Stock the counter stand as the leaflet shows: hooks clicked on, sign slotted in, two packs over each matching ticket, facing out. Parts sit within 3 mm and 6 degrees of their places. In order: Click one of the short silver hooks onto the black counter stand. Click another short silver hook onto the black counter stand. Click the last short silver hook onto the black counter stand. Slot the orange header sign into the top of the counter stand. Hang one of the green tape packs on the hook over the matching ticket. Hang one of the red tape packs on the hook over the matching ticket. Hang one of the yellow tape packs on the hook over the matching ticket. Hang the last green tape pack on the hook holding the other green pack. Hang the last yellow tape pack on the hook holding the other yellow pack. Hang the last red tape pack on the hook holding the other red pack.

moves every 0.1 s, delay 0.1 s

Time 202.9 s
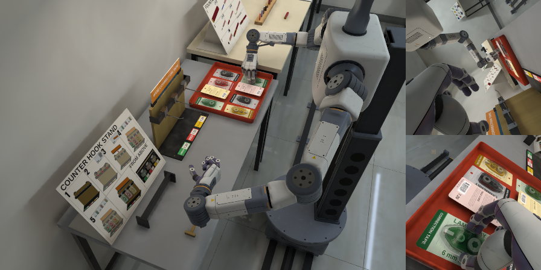C546 R564793632516599495465501406037t515520624i524571625m507571625r490540563l479539557e638737637 L493744444455518587411500454050t515485624i524421625m506420625r490460566l478461560e568707396

R500499500t504538487
R500496500t503534489i498481495m499483494r500500497
R500491500t503529492i499484497m499486496r500500497l500500498
R500484500t502525494i499487497m499489497l500500498
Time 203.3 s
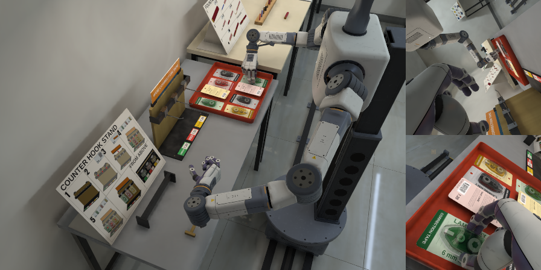C546 R564792632516599494465501406037t515519624i523571625m506571625r490540560l479539555e638736638 L493744444455518587411500454050t515485624i524421625m506420625r490460566l478461560e568707396

R500477500t502520496i499489498m499491498r500501497l500500498
R500475500t501516497i499491498m500493498l500501498
R500478500t501513498i499493499m500494499
R500485500t501512498m500495498r500501499
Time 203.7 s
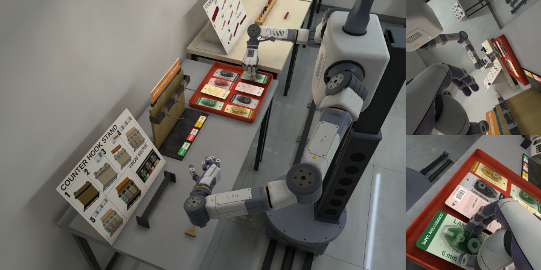C546 R564785632516599495465501406038t515518624i524571626m506571625r490540558l479539552e639734639 L493744444455518587411500454050t515485624i524421625m506420625r490460566l478461560e568707396

Rt501515497i499492498m500493498r499502499l500501499
Rt501518496i499491497m500492497
Rt502521495i499489497m500491497l500501499
Rt502524494i499488497m500489496r500501499
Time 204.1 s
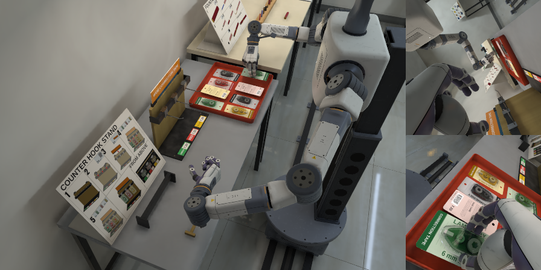C546 R564781632516599495465501406038t515518624i523571625m506571625r490542556l478541551e639733640 L493744444455518587411500454050t515485624i524421625m506420625r490460566l478461560e568707396

R500499499t503530492i499485497m499487496
R499494495502503501500m499486495
R497487489504506502500i498485496
R493479476508510503500t502527493i498486496m500488496
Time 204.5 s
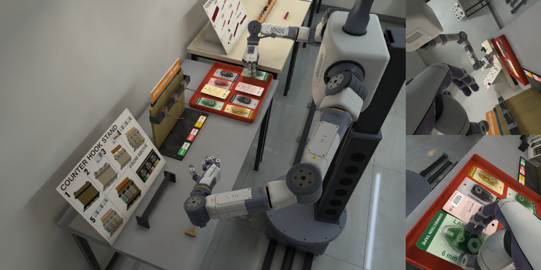C546 R563780631515599496463502407037t515519624i524570626m506571625r490543556l478541551e641733640 L493744444455518587411500454050t515485624i524421625m506420625r490460566l478461560e568707396

R489474464511512504500t502524494i498488497m500489497e509504495
R485474452512511505500t502522495i499489497m500491497e501508493
R482476445511509506500t502520496i499490498e491512492
R479479441510506507500t502519496i499491498m500492497e481514491
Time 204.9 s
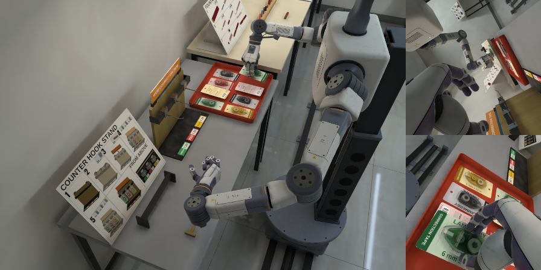C546 R560772620511599506451511414037t515518624i523570626m506571625r490543556l478541551e643734639 L493744444455518587411500454050t515485624i524421625m506420625r490460566l478461560e568707396

R479483440508504507500t502518496e472517487
R478486439508503507500i499491498e464520482
R477488439507502507500e458522478
R476489440507501507500t502522495i499489497m499490497e454522473
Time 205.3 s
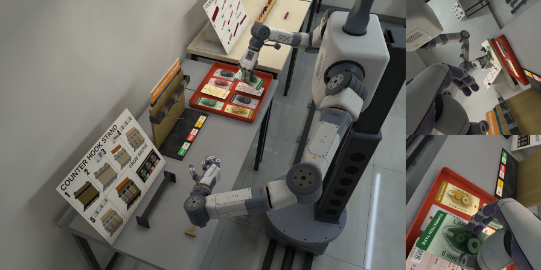C546 R550764594502598520443517419038t515518624i524571626m507571625r490543556l478541551e629743632 L493744444455518587411500454050t515485624i524421625m506420625r490460566l478461560e568707396

R476489440507500508500t502524494i499488497m499489497e452520468
R475490441507500508500t502525494e452517464
R475492440506499509500i499487497e453514460
R473493441506498509500m500489496e455511459
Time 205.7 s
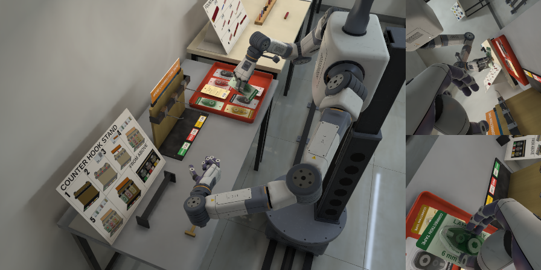C546 R541760572492595529441519421037t515519624i524570625m506571625r490543556l478541551e610750619 L493744444455518587411500454050t515485624i524421625m506420625r490460566l478461560e568707396

R472494441506498509500
R471494442506497510500t502524494i498488497
R471496442506497511500
R469496442506496512500t502523495i498489497m499490497e461492467
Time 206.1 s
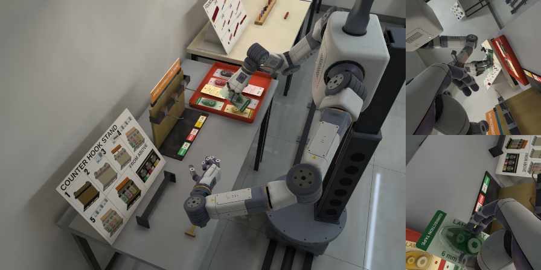C546 R531758552482592535441519421037t515518624i524570625m507571625r490543556l478541551e598752606 L493744444455518587411500454050t515485624i524421625m506420625r490460566l478461560e568707396

R468497444506496513500e461487471
R466498446506495514500
R465501448506494515500
R462502450506493516500
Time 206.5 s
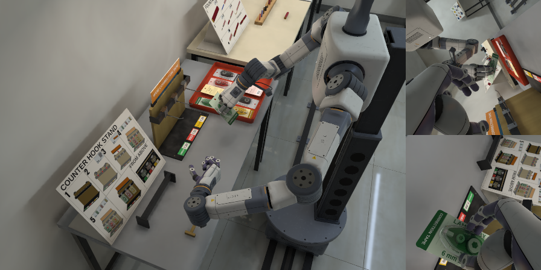C546 R516756528463583542443515420037t515518624i523570625m506571625r490543556l478541551e581747590 L493744444455518587411500454050t515485624i524421625m506420625r490460566l478461560e568707396

R459503452506492519500
R457504458506490522500
R456506464506489524500
R458508475505488526500
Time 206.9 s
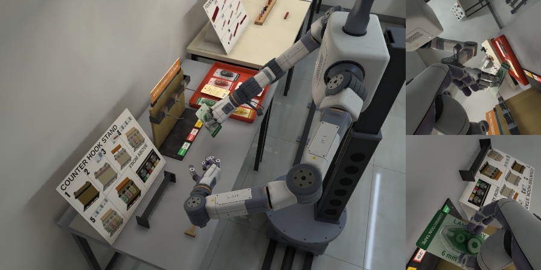C546 R502756512442569544447510416037t515518624i523570625m506571625r490543556l478541551e575744581 L493744444455518587411500454050t515485624i524421625m506420625r490460566l478461560e568707396

R463509485504488525500
R473508495503490521500
R482506500502493515500
R492505502501496508500
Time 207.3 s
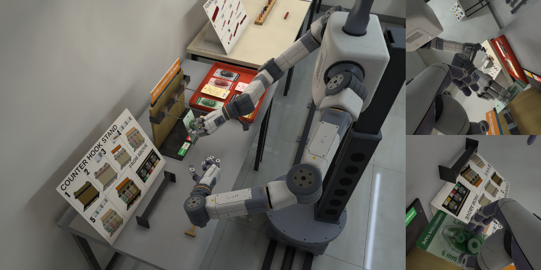C546 R486758504417542537459500409037t515518624i523570625m506571625r490543556l478541551e574743580 L493744444455518587411500454050t515485624i524421625m506420625r490460566l478461560e568707396

R497503502
hold
hold
hold
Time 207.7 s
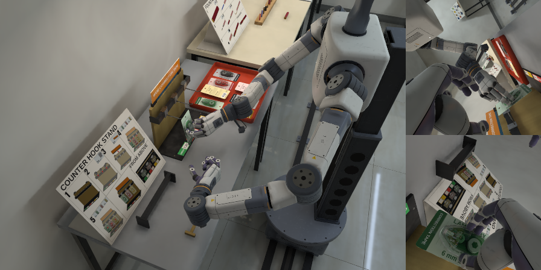C546 R484759504414537535461499408037t515518624i523570625m506571625r490543556l478541551e574743581 L493744444455518587411500454050t515485624i524421625m506420625r490460566l478461560e568707396

hold
hold
R499500501
hold
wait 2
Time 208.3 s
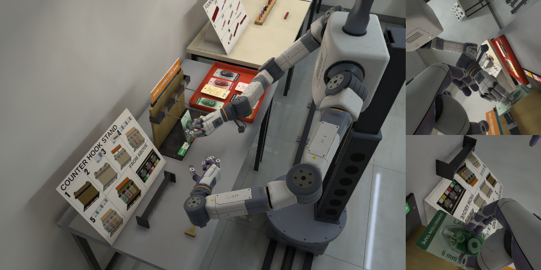C546 R484759504414538535461499408037t515518624i523570625m506571625r490543556l478541551e574743581 L493744444455518587411500454050t515485624i524421625m506420625r490460566l478461560e568707396

R499501500
R497503501
R496504501501500500500
R494505502
R493506502500500499500
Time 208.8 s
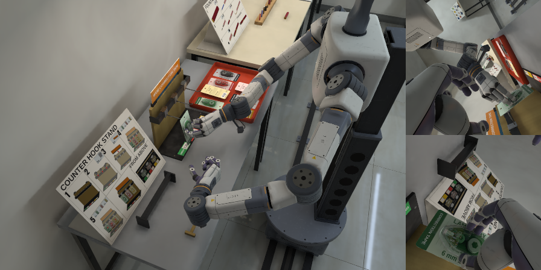C546 R483760505414537536461499408037t515518624i523570625m506571625r490543556l478541551e574743581 L493744444455518587411500454050t515485624i524421625m506420625r490460566l478461560e568707396

R492506503
R491507504500500500500
R490507505501500502500
R488507505502500505500
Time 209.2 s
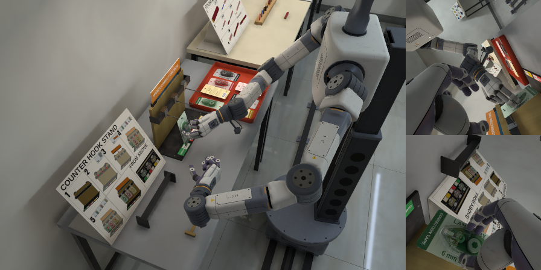C546 R480762506415538536461499408037t515518624i523570625m506571625r490543556l478541551e574743580 L493744444455518587411500454050t515485624i524421625m506420625r490460566l478461560e568707396

R488506505503500507500
R488505505504500509500
R488504505504499510500e499499498
R486504505504499510500e495495499
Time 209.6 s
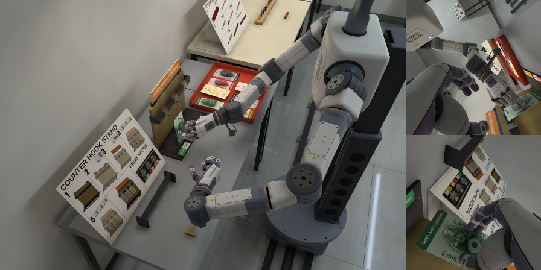C546 R474764508411526537461499408037t515518624i523570625m506571625r490543556l478541551e574743579 L493744444455518587411500454050t515485624i524421625m506420625r490460566l478461560e568707396

R485503506504500509500e490490500
R483503507504500508500e488488500
R484503507503500508500e487488499
R486502506503500507500e489489498
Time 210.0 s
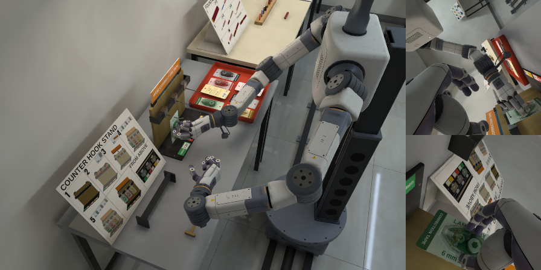C546 R469765510409515538462500408037t515518624i523570625m506571625r490543556l478541551e571740579 L493744444455518587411500454050t515485624i524421625m506420625r490460566l478461560e568707396

R489501505502500506500e492492498
Re495495498
R497501502
hold
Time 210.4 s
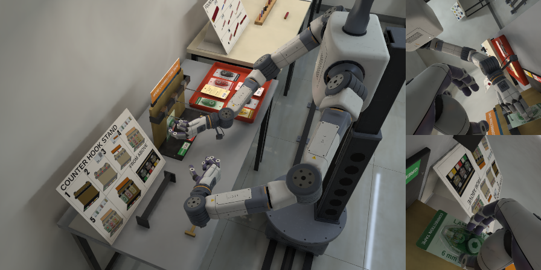C546 R465765512408508538462499408037t515518624i523570625m506571625r490543556l478541551e568737578 L493744444455518587411500454050t515485624i524421625m506420625r490460566l478461560e568707396

hold
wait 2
R500500500501500500500t501517497i499492499m500492498e497497501
Rt500506499i500497499m500497499e496496501
Rt500499500i500501500m500501500
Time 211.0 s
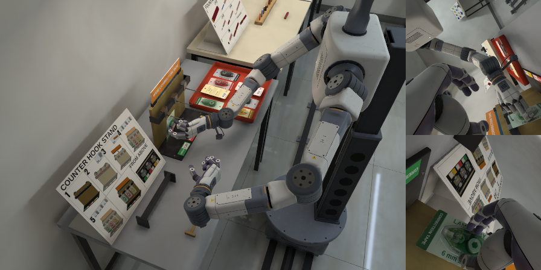C546 R465765512408508538462500408038t515518624i523571626m506571625r490543556l478541551e567736578 L493744444455518587411500454050t515485624i524421625m506420625r490460566l478461560e568707396

R501500500t500497500i500503500m500503500
R503499499t500495500i500505500m500505500
R508500497t500495500i500509500m500508500r500499504l500499503
R514500494i500507500
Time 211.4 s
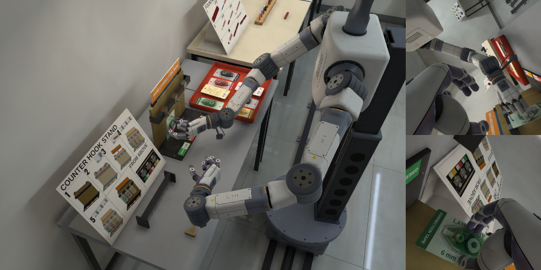C546 R466765512408508538462500408048t515513624i524576626m506576625r490542556l478541551e567736579 L493744444455518587411500454050t515485624i524421625m506420625r490460566l478461560e568707396

R523500491t500499500r500498507l501498506
R529500488500501500500r500499504l501499503
R532500488500502496500
R531499490499503491500r500500502l500500502
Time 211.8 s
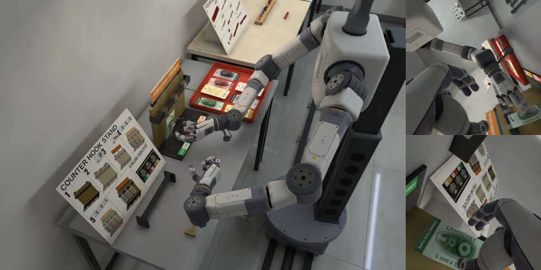C546 R476765508408509539461500408053t515512624i524580626m506581625r490541562l479539556e571740580 L493744444455518587411500454050t515485624i524421625m506420625r490460566l478461560e568707396

R529498500498506483500r500500502e504503508
R529499511496508475500r500500502e501500513
R530499527494510469500r500500502l500500502e501498523
R533500541492510466500e504498533
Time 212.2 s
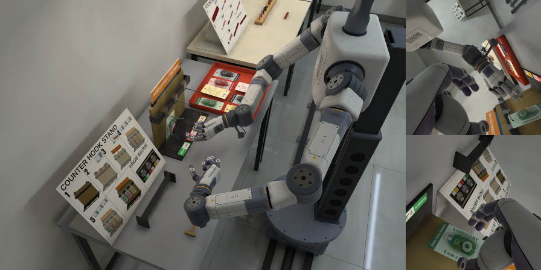C546 R488766511419537546454509412053t515512624i524580626m506581625r490541564l478539558e572741585 L493744444455518587411500454050t515485624i524421625m506420625r490460566l478461560e568707396

R534501555492509468500e509497544
R532502564491508471500r500500501l501500501e514496551
R528504571491508474500e519494556
R525505574490507477500e523490559
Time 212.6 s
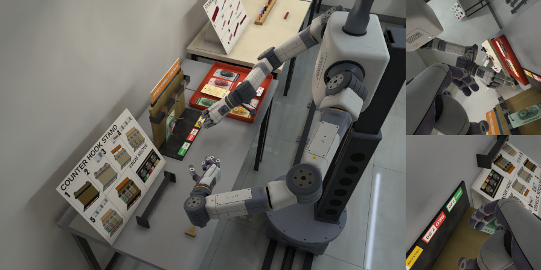C546 R501768534445569547450518415053t515512624i524580626m506581625r490541566l479539560e577739604 L493744444455518587411500454050t515485624i524421625m506420625r490460566l478461560e568707396

R521505575491506479500e527486559
R518504576490505481500
R515504577490504483500
R513505577490503484500
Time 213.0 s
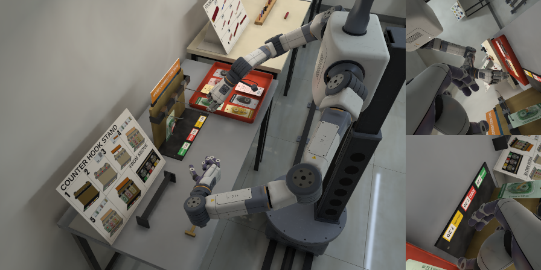C546 R510770563467586539450520416053t515512624i524580626m506581625r490541566l479539560e589733626 L493744444455518587411500454050t515485624i524421625m506420625r490460566l478461560e568707396

R511506577490502484500
R509506578489501485500
R507507580488500485500
R506508578487499485500
